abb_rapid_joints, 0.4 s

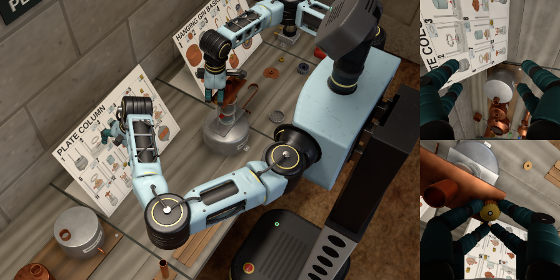R joints 82 21 -82 103 84 -96 -38, 408 -12 277, -1 0 -100, -49 87 1, 17, tips 20 -16 129, 19 17 131, -19 8 129, -19 -7 130. L joints 94 69 -93 112 75 -78 45, 512 304 303, 34 6 -94, -94 2 -34, 79, tips 19 48 131, 19 -47 131, -19 -48 131, -19 48 131. Torso joints 775. Base. Camera -91 761 1358, 32 -48 -82, -83 -56 0
T_ROB_R: MoveAbsJ [81.6,20.8,-82.3,102.6,83.8,-96.2,-38.3], vmax, fine, tool0;
T_ROB_R: g_MoveTo 16.8;
T_ROB_R: Set_thumb [20.1,-15.8,129.4];
T_ROB_R: Set_index [18.6,17.2,130.5];
T_ROB_R: Set_middle [-18.6,7.7,129.4];
T_ROB_R: Set_ring [-18.6,-7.5,129.6];
T_ROB_L: MoveAbsJ [93.7,68.6,-93.0,112.5,74.7,-78.0,45.2], vmax, fine, tool0;
T_ROB_L: g_MoveTo 79.4;
T_ROB_L: Set_thumb [18.6,48.1,130.9];
T_ROB_L: Set_index [18.6,-47.5,131.2];
T_ROB_L: Set_middle [-18.6,-48.0,131.3];
T_ROB_L: Set_ring [-18.6,47.6,131.1];
Set_torso [775.2];
Set_base [0.0,0.0,0.0];

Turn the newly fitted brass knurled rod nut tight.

T_ROB_R: MoveAbsJ [81.7,20.8,-82.3,102.7,83.7,-96.1,-38.5], vmax, fine, tool0;
T_ROB_R: g_MoveTo 41.9;
T_ROB_R: Set_thumb [18.9,-30.4,130.6];
T_ROB_R: Set_index [18.6,29.2,130.7];
T_ROB_R: Set_middle [-18.6,25.7,130.4];
T_ROB_R: Set_ring [-18.6,-26.6,131.0];
T_ROB_L: MoveAbsJ [93.8,68.9,-93.0,113.0,74.7,-78.1,45.4], vmax, fine, tool0;
T_ROB_L: g_MoveTo 79.3;
T_ROB_L: Set_thumb [18.6,47.7,130.7];
T_ROB_L: Set_index [18.6,-47.8,131.2];
T_ROB_L: Set_middle [-18.6,-48.4,131.2];
T_ROB_L: Set_ring [-18.6,47.8,131.1];
